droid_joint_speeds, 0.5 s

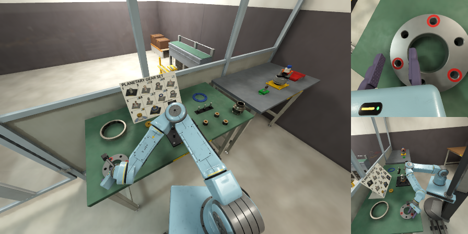R joints -23 76 72 124 58 -76 120, 240 533 32, 27 71 -65, 94 -34 1, 48. Torso joints 543. Base. Head 2 46. Camera 21 187 672, 70 2 -72, 3 -100 0

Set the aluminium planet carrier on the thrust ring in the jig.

[-0.03, 0.05, -0.04, -0.01, -0.07, -0.03, 0.04, 0.42, 0.000, 0.000, 0.000, 0.000, 0.00, 0.00]
